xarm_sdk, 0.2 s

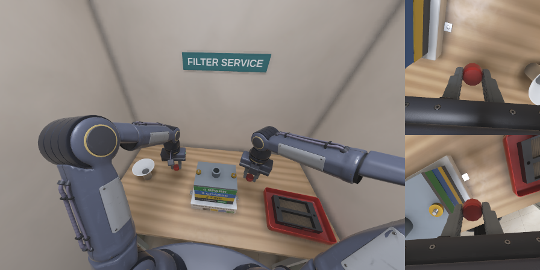R 408 -152 1022, 0 0 -100, -35 -94 0, 30. L 463 199 960, 1 0 -100, -15 99 0, 29. Base. Camera 57 10 1539, 76 10 -65, 13 -99 0
right.set_servo_cartesian([407.9, -152.2, 1021.7, -180.0, -0.2, -20.5])
right.set_gripper_position(232)
left.set_servo_cartesian([463.5, 199.4, 959.5, 179.9, 0.4, -171.6])
left.set_gripper_position(226)
base.move(0.0, 0.0, 0.0)

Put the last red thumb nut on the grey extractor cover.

right.set_servo_cartesian([416.9, -115.2, 1043.9, -180.0, -0.1, -6.3])
right.set_gripper_position(149)
left.set_servo_cartesian([459.5, 186.3, 985.1, 179.9, 0.3, -149.6])
left.set_gripper_position(149)
